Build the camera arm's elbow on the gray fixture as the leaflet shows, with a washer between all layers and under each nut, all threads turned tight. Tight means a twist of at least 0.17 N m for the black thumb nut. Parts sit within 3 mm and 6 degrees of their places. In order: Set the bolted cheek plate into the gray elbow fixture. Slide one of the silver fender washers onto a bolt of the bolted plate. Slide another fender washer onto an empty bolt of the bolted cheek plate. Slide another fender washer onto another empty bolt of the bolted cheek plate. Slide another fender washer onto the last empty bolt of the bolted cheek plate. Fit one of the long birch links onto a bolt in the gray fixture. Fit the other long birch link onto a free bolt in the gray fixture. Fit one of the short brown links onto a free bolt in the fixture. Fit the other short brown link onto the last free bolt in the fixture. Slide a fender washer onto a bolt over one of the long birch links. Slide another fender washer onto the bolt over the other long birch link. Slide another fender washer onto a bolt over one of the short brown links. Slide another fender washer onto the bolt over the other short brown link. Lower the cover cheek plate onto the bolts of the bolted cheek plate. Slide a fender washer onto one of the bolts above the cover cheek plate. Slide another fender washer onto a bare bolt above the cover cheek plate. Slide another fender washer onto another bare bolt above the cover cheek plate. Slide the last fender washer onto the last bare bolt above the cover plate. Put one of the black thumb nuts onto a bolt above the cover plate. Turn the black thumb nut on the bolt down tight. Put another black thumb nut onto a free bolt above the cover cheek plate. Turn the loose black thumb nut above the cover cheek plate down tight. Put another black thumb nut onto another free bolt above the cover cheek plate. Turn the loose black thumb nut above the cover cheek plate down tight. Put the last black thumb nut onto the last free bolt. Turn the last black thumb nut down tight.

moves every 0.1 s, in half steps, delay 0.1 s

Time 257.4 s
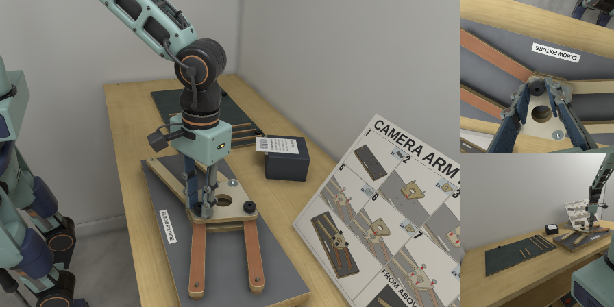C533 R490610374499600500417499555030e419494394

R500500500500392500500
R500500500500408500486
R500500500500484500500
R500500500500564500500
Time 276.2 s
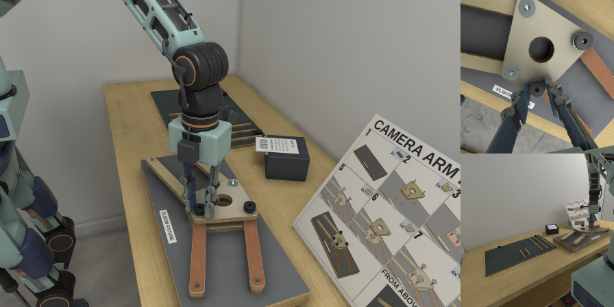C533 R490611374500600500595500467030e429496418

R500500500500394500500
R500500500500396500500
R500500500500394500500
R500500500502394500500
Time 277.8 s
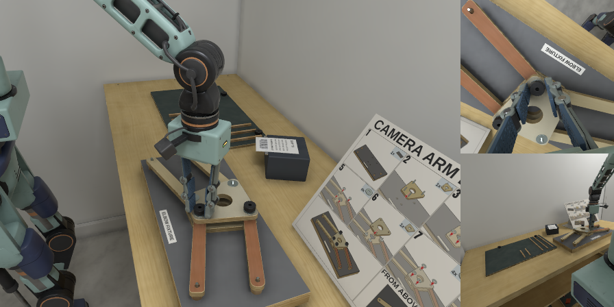C533 R490611374501600500404501529030e418495392

R500500500500562500500
R500500502500598500500
R500500502500606500500
R500500502500606500492
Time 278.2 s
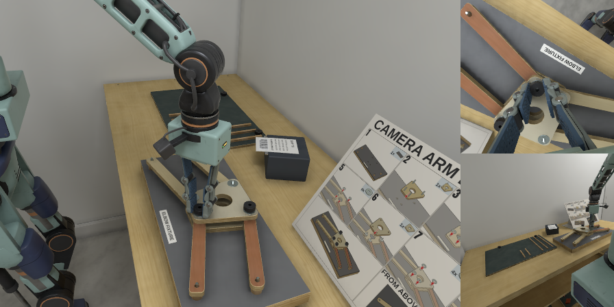C533 R490611374500600500413500550023e419494394

R500500502500606500500
R500500500500604502500
R502500500500604502500
R502502500500604502500
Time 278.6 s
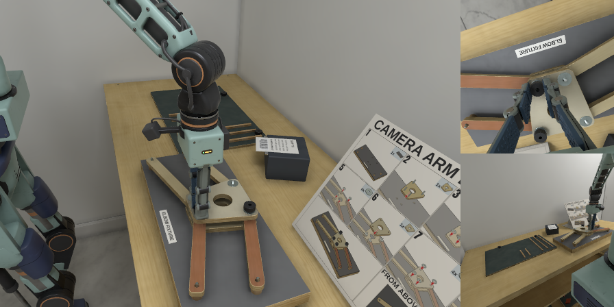C533 R490611374500600500475500597023e421493400

R502500500500606500500
R502500500500606500500
R502500500500604500500
R502502500500604500500
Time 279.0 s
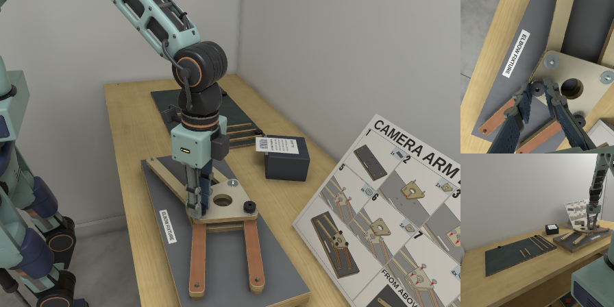C533 R490611374500600500552500585023e424494407

R502502500498604502500
R502502500498604502500
R500502498500604500500e509506523
R500502498500606500500
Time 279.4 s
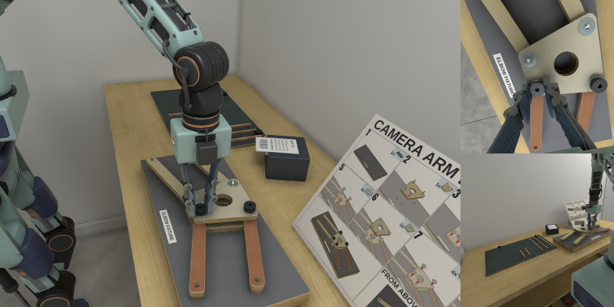C533 R490611374500600500597500524023e427495413

R500502498498606502500
R500502500498606502500
R500502500498604502500
R500502500500604500500
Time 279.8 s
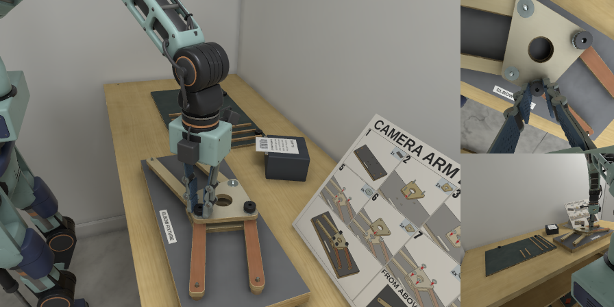C533 R490611374500600500585500448023e430497419

R500500500500598500500
R500500500498564500504
hold
R502500498500506500500
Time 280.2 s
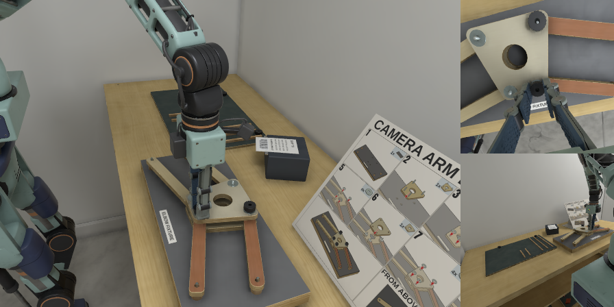C533 R490611374500600500537500407022e432499424

hold
hold
hold
R500500498500542500500
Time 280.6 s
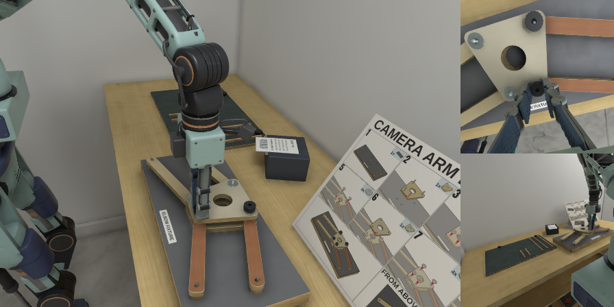C533 R490611374500600500535500406022e432499424

R500500498500576500500
R500500498500558502500
R502500500498522502500
R502500500500506500500
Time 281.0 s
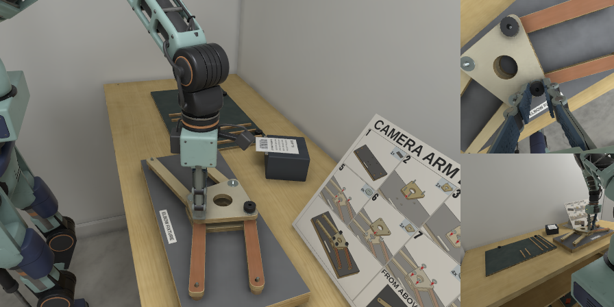C533 R490612374500600500500500400023e433501426

hold
R502500498500502498510
R502500498500502500509
hold
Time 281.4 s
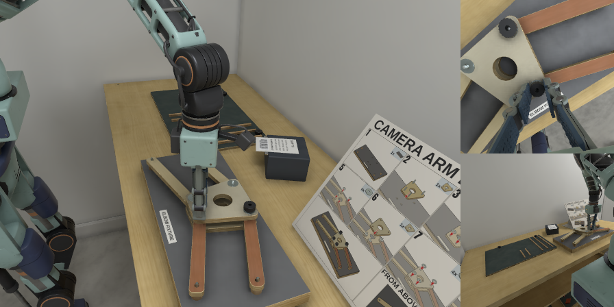C533 R490611374500600500499500400029e433501427

hold
R500496500
R500478500
R500458508500498498500
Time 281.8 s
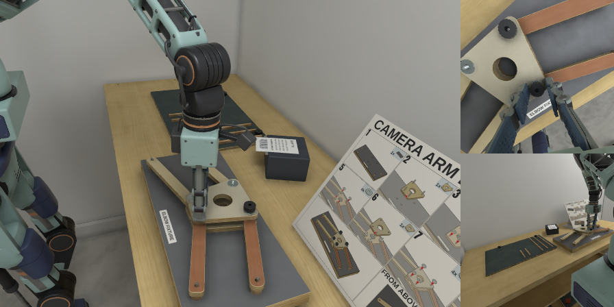C533 R490611374500600500499500400032e433501427

R502456542500492496500
R503468578500484494500
R506486601500480494500
R506496609500480492500
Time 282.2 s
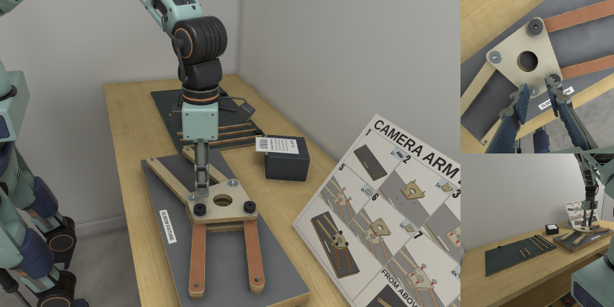C533 R491603385503600500506500400032e429494432

R506500611500478492500
R503500612502478492500
R505500613502478492500
R506500609502478492500
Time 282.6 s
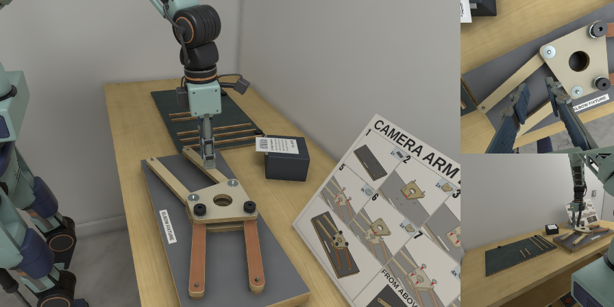C533 R492603409509600502523500403032e422487443

R506500609502478492500
R506498611504478492500
R504498610504480492500
R504500610504480492500
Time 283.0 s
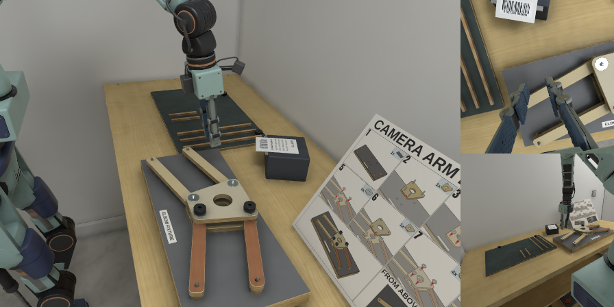C533 R493603433515599506538500408032e416483451

R506500611504478492500
R506500611504478492500
R506500611506478492500
R506500611506478492500
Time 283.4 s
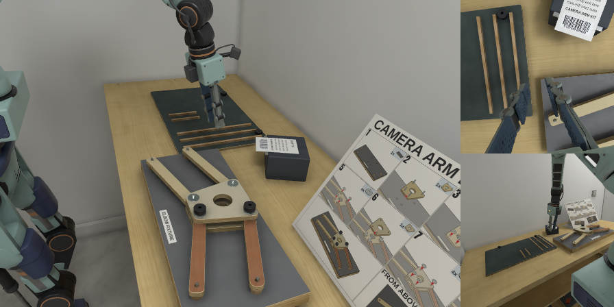C533 R494603457519597511553500415032e412481458

R506500611506478492500
R504500610506478494500
R504500610506480494500
R506500611506478492500
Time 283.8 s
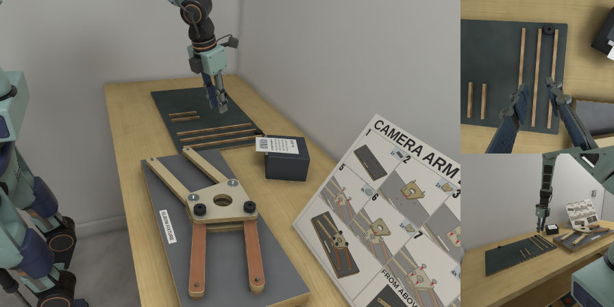C533 R495603481521596519566500425032e410483463

R506500611506478492500
R504500610508478494500
R506498611508478494500
R506498611508478494500
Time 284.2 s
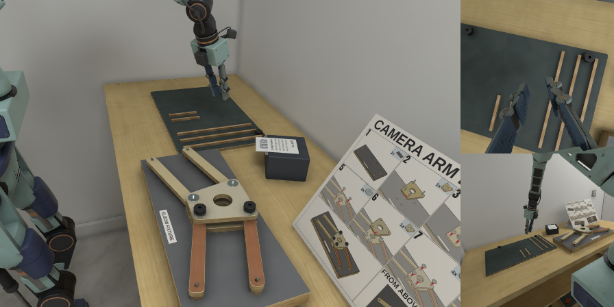C533 R497603506522594527577500437032e411486469

R504500610508480494500
R506500611508480494500
R506500611508478494500
R506500611510478495500
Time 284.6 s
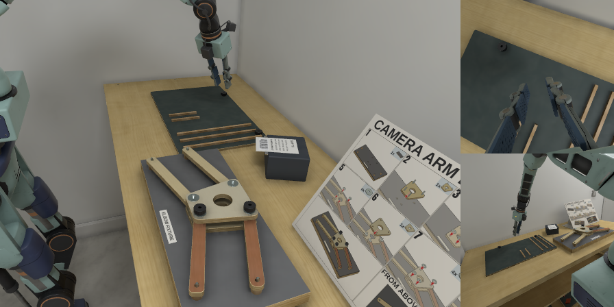C533 R498602530521591535586500450032e413493476

R504500610510478495500
R504502608510478497500
R504514606510480497500
R507532595508482496500
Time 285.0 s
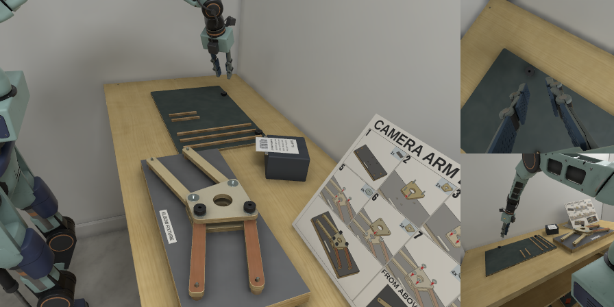C533 R498603554516588544594500465032e417504482

R504560562506488498500
R504580528504496498500
R504570506
R502544500502500498500
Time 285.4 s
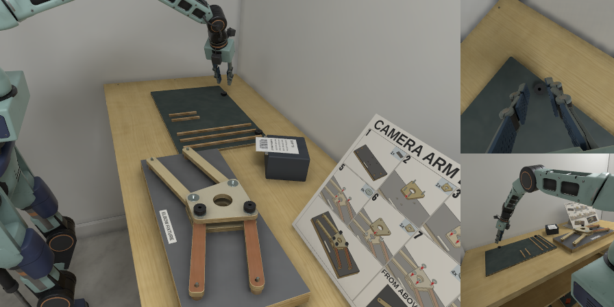C533 R499616566514587547596500472032e422520488

R500520498
R498510498
hold
hold
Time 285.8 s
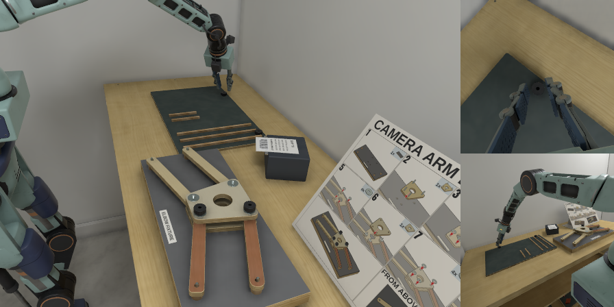C533 R499621566514587548596500472032e423523488

hold
R500512500
R498526500
R498528500
R498520500
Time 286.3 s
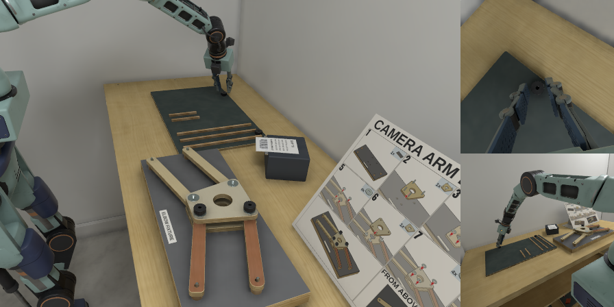C533 R499623565514587548596500472032e423525488

R500512500
hold
R500502500
R500500500500500500483
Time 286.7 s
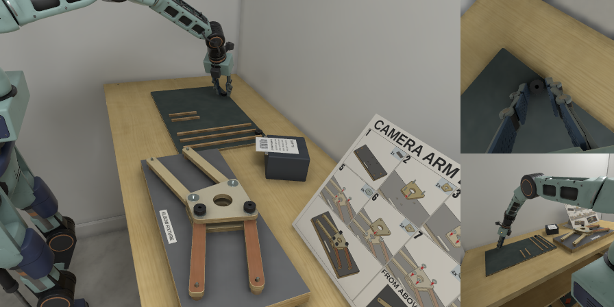C533 R499627566514587548596500472032e424527488

R500500500
hold
hold
hold
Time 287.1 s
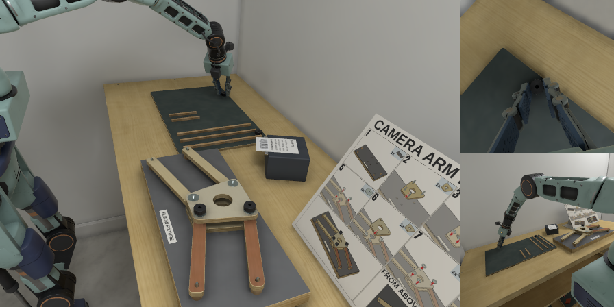C533 R499627566514587548596500472024e424527488

hold
hold
hold
R500478500
R500450500
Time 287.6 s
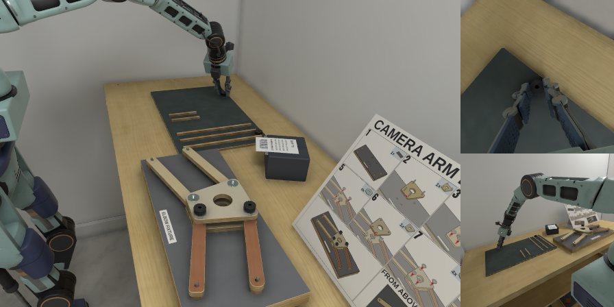C533 R499627565514587548596500472024e424527488

R500420498
R498404492
R500408466500496500500
R502430436500494502500
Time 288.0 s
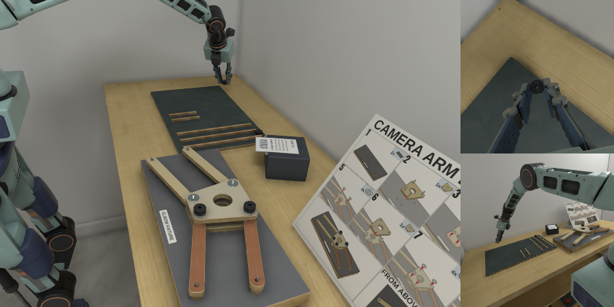C533 R499611565515586548596500472024e421517486

R505460410500492502500
R506486396500492502500
R506500390500490500500
R506502390500490500500
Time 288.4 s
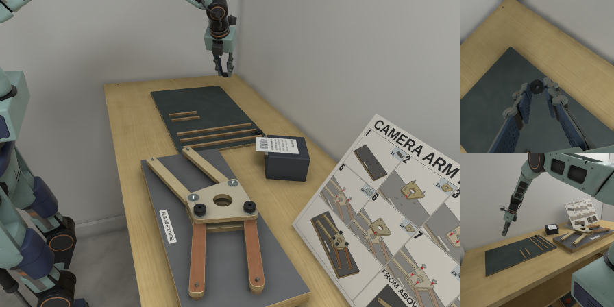C533 R499601547512586549597500476024e421503475

R506500390498492502500
R504500392498492502500
R504502390500490502500
R504500390500490500500
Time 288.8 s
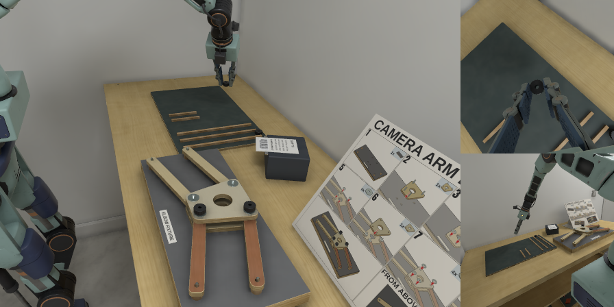C533 R501601523509587549599500483024e424496462

R506500390500490500500
R506500390500492500500
R506502390500492502500
R504502392498492502500
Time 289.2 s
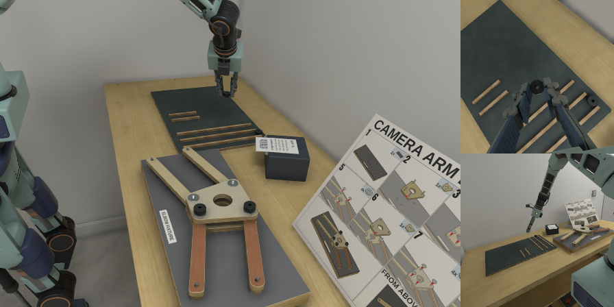C533 R502601499506586550599499490024e426493449

R504500392498490500500
R506500392500490500500
R506500390500492500500
R506502390500492502500
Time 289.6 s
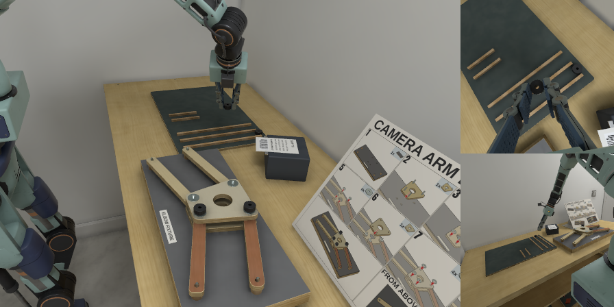C533 R503601475502586550600499497024e428493437

R506502390500492500500
R506502390500490500500
R504500390500490500500
R504500392500492500500
